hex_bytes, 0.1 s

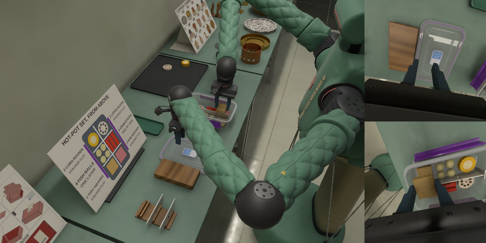R 182 926 1135, 0 100 0, -92 0 39, 43. L -11 902 904, 0 100 0, 39 0 92, 30. Base. Camera 1863, 0 67 74, 100 0 0

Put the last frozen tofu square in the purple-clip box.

8037FB8A68008008009FB7F87FD7FC800800800B92800800800
